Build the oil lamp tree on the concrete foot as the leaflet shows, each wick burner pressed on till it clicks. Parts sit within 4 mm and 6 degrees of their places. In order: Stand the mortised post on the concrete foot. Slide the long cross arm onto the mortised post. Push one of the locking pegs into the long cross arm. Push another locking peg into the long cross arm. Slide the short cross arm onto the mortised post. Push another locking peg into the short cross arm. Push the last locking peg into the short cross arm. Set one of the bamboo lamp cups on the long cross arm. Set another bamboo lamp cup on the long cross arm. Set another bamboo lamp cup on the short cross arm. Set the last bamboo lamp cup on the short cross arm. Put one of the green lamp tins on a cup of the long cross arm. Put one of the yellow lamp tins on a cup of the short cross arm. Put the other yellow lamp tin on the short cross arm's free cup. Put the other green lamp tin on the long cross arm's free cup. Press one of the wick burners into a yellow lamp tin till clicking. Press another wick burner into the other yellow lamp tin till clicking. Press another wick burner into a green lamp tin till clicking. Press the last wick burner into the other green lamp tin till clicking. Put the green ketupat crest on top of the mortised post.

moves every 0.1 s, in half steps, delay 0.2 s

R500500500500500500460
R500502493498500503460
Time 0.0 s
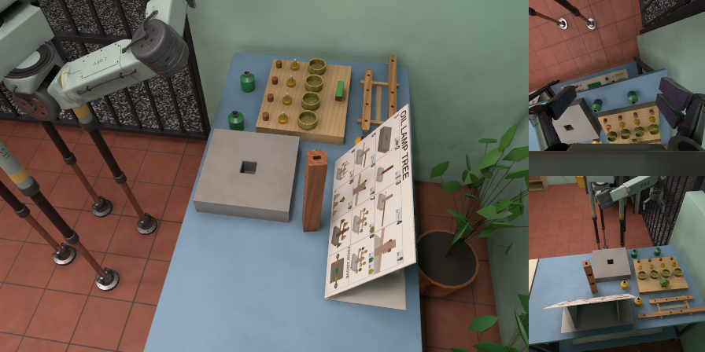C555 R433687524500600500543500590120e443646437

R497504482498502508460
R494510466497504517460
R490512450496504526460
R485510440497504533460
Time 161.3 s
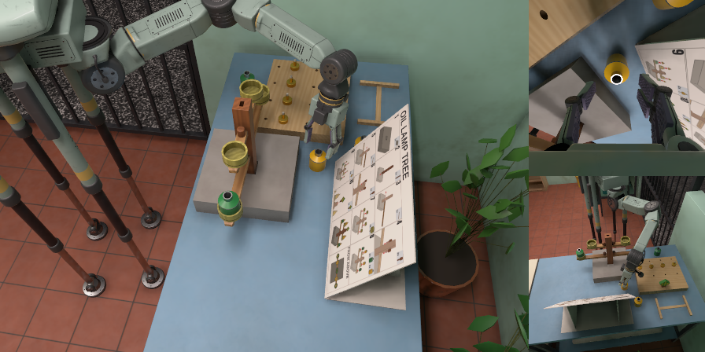C555 R535731439487598484578500437069e471662502

R498544499
R500530500500500500500
R500520500
hold
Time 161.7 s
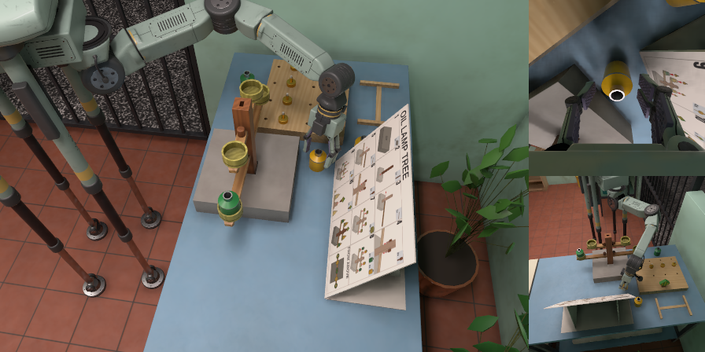C555 R535743439487598484578500437069e472667503

R500502500
R500500500500500500476
hold
R500500500
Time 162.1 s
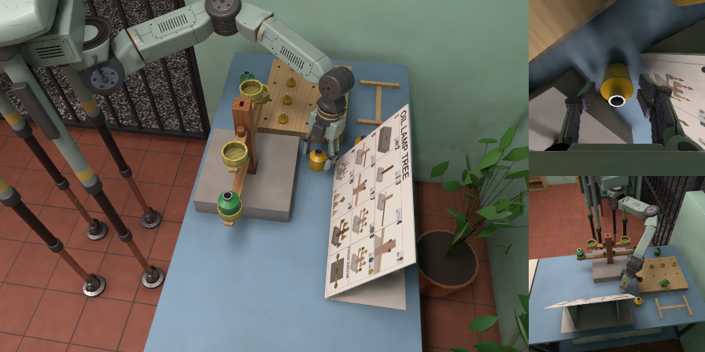C555 R535745439487598484578500437069e472669502

hold
hold
hold
hold
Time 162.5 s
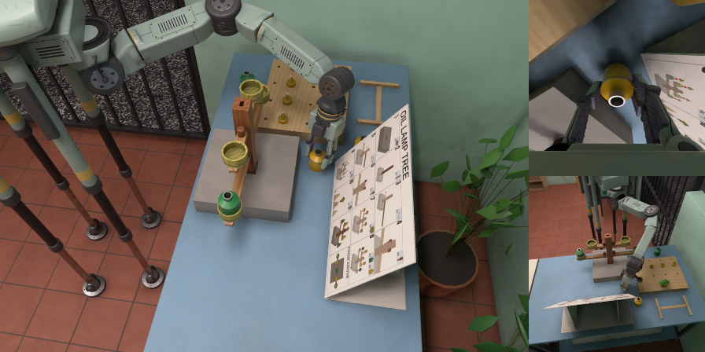C555 R535745439487598484578500437048e472669502

hold
R500486500
R498468499
R490444489
R483426478
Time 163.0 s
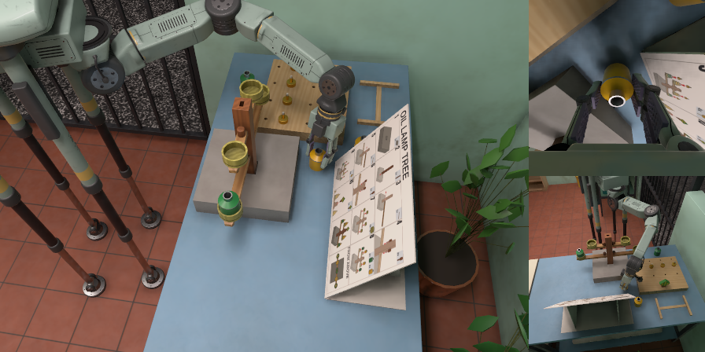C555 R535743439487598484578500437048e472668502

R476412467
R471410459
R467410454
R463410452
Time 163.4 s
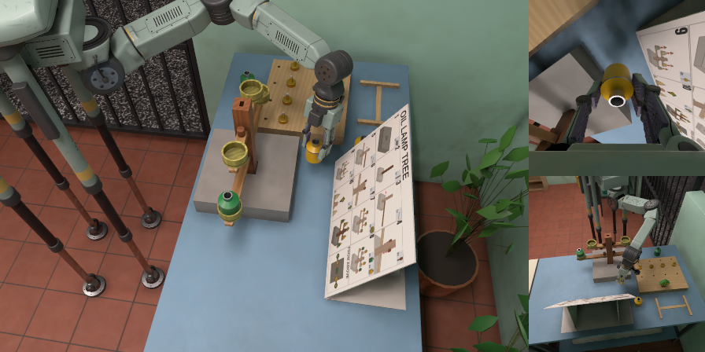C555 R531726433487598484578500437048e470660502

R463414452e497478486
R460416453e501488487
R458416454e502492485
R455416455e500482481
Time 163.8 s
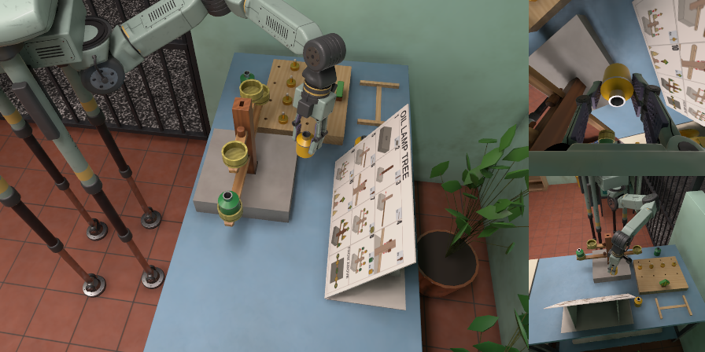C555 R523706423487598484578500438048e468651499

R452418455e496474479
R448420458e499482478
R440422460e497482482
R434426463e490472485
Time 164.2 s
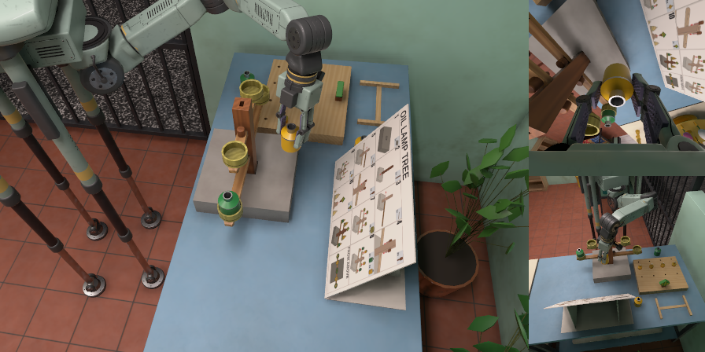C555 R513688413488598484578500438048e468647495

R425434469e494484490
R418442474e495488497
R417454479499500502500e489482503
R421470483e493490503
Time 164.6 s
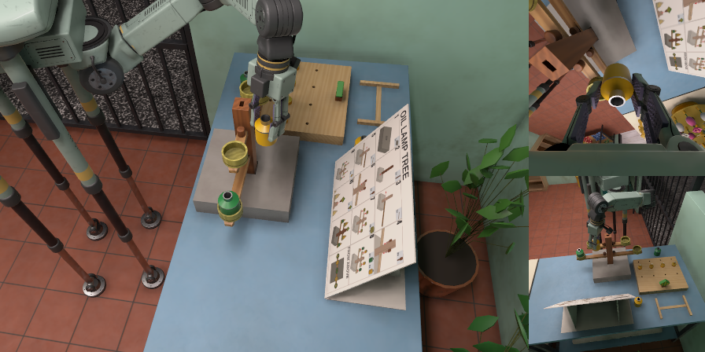C555 R497672405488598484578500438048e467642492

R440496487e508518502
R465520493e513526505
R486526496
R497520498
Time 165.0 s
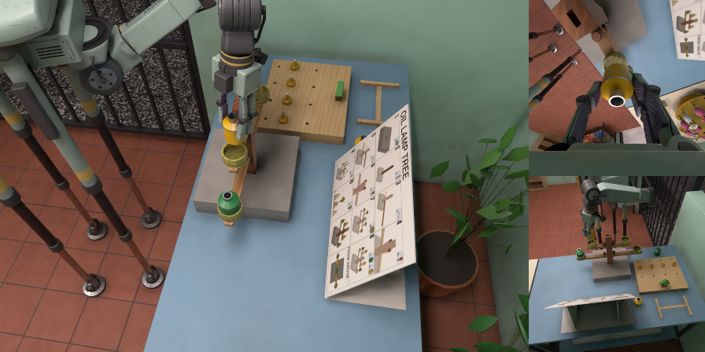C555 R482668402488598484578499437048e466641492

R500512500
hold
hold
hold
